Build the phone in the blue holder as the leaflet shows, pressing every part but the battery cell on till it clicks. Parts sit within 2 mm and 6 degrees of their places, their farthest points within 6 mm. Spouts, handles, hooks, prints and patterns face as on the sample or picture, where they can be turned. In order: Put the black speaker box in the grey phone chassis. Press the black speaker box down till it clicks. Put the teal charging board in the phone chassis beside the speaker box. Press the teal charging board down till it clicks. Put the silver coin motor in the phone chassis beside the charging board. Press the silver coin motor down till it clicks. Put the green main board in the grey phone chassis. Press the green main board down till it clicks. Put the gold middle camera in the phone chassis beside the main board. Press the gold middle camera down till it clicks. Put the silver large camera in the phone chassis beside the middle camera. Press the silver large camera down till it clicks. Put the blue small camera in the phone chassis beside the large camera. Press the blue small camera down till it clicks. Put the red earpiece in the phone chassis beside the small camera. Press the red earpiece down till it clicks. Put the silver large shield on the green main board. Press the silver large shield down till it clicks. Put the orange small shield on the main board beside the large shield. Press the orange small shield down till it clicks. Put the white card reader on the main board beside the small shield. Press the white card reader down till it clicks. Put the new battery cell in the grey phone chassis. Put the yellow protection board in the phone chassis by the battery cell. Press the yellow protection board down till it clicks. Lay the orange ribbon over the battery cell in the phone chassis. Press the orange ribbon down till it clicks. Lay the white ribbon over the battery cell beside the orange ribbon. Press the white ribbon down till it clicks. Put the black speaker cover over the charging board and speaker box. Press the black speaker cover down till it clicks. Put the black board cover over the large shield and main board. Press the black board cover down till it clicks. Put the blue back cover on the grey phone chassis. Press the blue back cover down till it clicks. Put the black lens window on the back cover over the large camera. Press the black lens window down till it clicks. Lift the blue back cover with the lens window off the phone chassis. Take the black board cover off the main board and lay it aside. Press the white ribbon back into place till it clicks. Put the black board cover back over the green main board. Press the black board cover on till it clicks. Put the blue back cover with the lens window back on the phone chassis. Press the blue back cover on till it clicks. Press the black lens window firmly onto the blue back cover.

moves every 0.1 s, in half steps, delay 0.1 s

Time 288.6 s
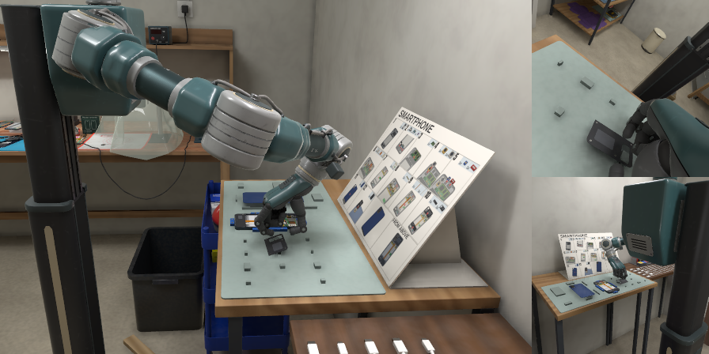C520 R511609456501600494401500485023t516521606i517573607m506544573r490540565l479539559e491536405

hold
R498498502
hold
hold
hold
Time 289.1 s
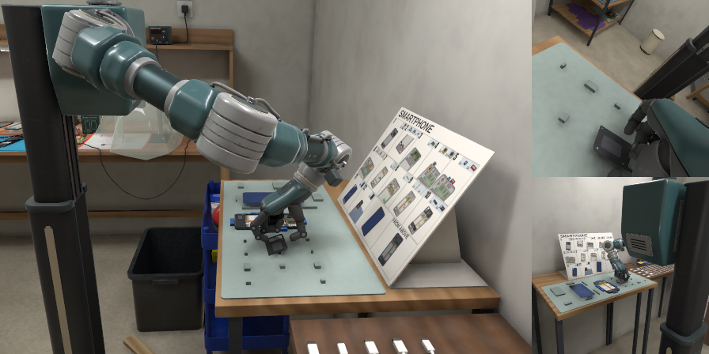C520 R510610454501600494401500486029t516517607i516578607m506544574r490540566l479539560e490537403

R493472505
R488442508
R488426512
R488432512
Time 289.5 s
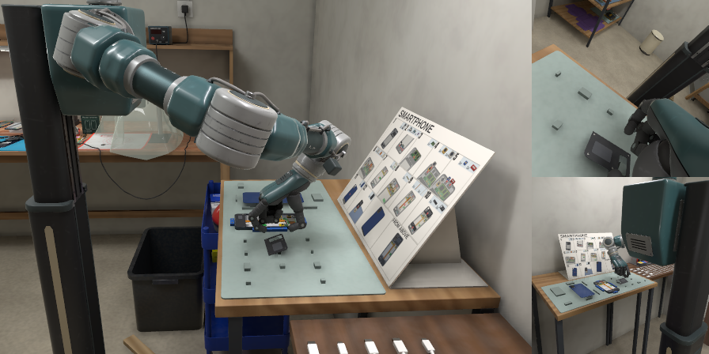C520 R509603455501600494401500486029t516517607i516578607m506544574r490540566l479539560e490535402

R492456509500502500500
R495482503
hold
hold
